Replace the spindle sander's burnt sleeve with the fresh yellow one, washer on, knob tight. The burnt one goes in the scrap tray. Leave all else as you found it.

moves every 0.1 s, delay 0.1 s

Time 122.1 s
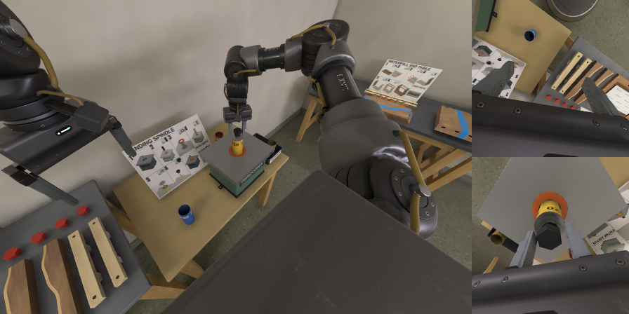C549 R500616388500600500407500462046e553528366 L435561293500600500456500410110e414469232

R500500500500445500500e498491498
R500500500500445500500
R500500499500444500500
R500500499500444500500
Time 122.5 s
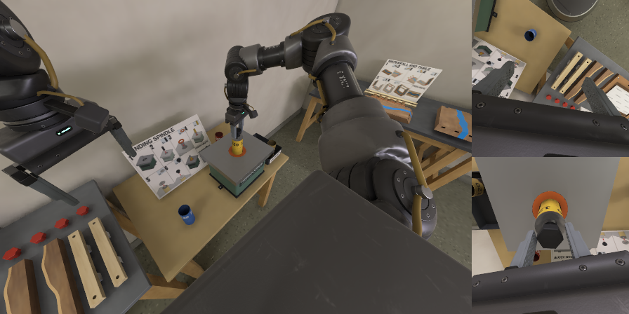C549 R500617388500600500462500407046e553526365 L435561293500600500456500410110e414470232

R500499500500444500500
R500500500500445499500
R500500500500444500500
R500500500500444500500e502501500
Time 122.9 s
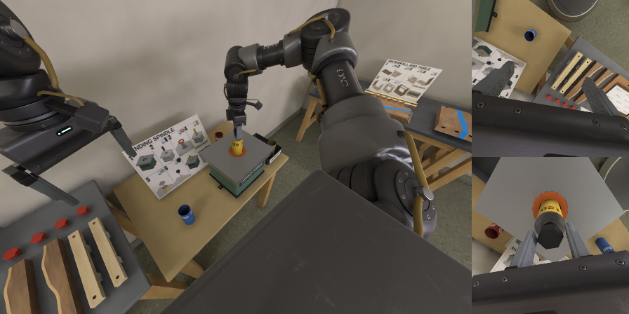C549 R500617388500600500541499409046e551524365 L435561293500600500456500410110e414470232

R500499500500444500500
R500500500500444500500
R500500500500445500500e501503501
R500499500500444500500
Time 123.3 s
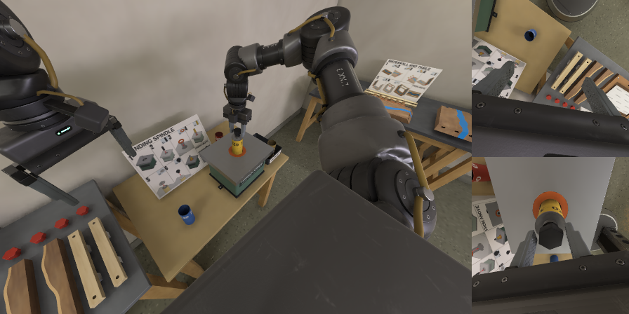C549 R500617388500600500597500475046e552524365 L435561293500600500456500410110e414470232

R500500500500444500500
R500500500500444500500e501500500
R500500499500444500500
R500500500500444500500
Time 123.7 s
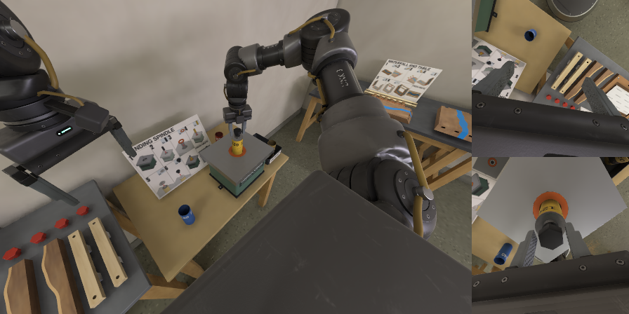C549 R500617388500600500585500553046e552525365 L435562293500600500456500410110e414470232

R500500500500445500500e501501500
R500499500500444500500
R500499500500444500500
R500499500500444500500e502500500
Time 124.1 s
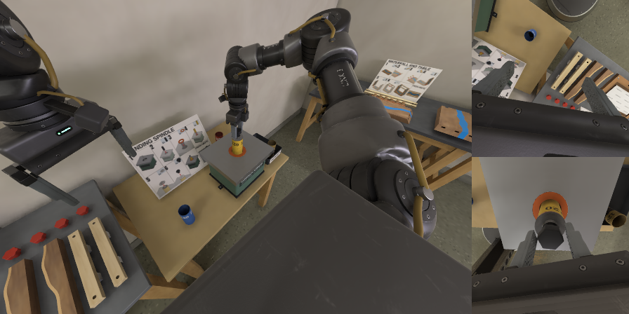C549 R500616388500600500530500595046e552524365 L435561293500600500456500410110e414469232

R500500499500444500500
R500500499499444500500
R500500500500444500500e499503501
R500500500500456500500
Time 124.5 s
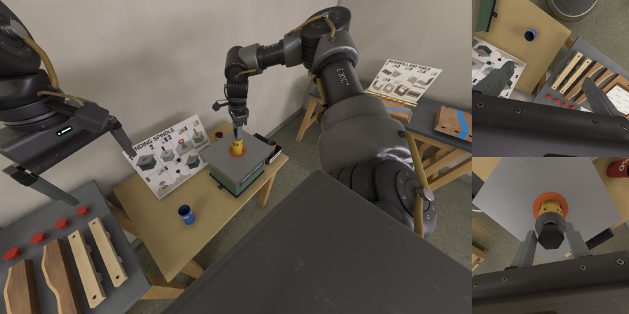C549 R500617388500600500452500588046e552524365 L435561293500600500456500410110e414470232

R500500500500478500500
R500500500500494500500
hold
hold
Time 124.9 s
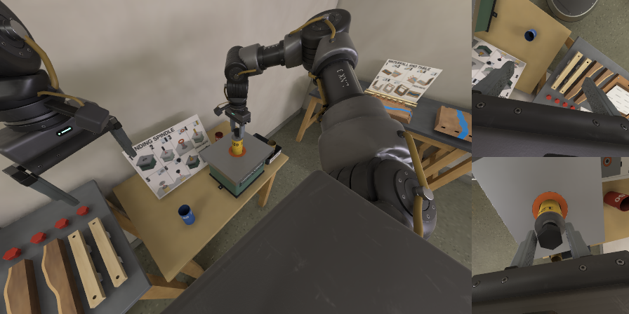C549 R500617388500600500436500577046e552525365 L435562293500600500456500410110e414470232

R500499500500500500469
hold
hold
hold
hold
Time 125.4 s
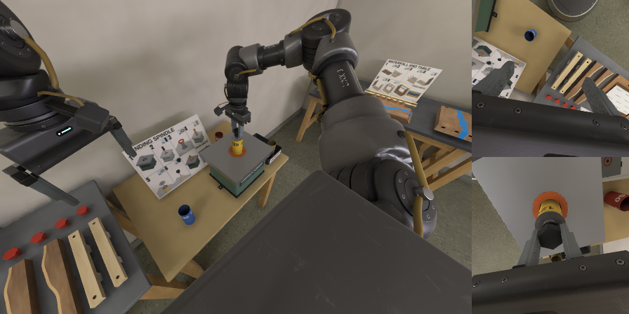C549 R500617388500600500436500576032e552525365 L435562293500600500456500410110e414470232

hold
R499500500500512500500
R499500500500534500500
R499500500500550500500
R499500500500555500500
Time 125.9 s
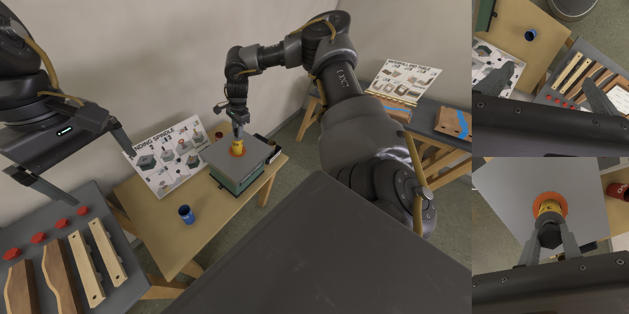C549 R500617388500600500471500596031e552526365 L435561293500600500456500410110e414470232

R499500500500556500500
R499500499500556500500
R499500499500556500500e502505501
R499500499500556500500e500496499
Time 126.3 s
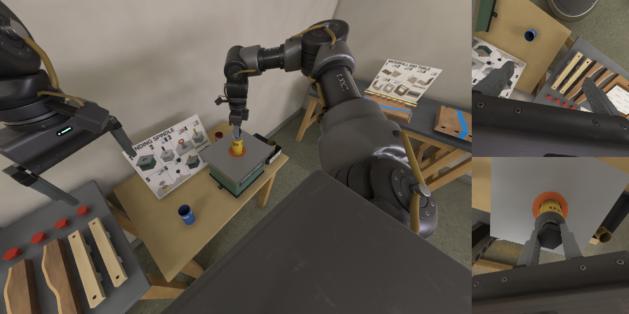C549 R500617388500600500540500592031e553530366 L435561293500600500456500410110e414470232

R499500499500556500500
R499500499500556500500
R499500500500556500500e500500500
R499500500500556500500e499496499
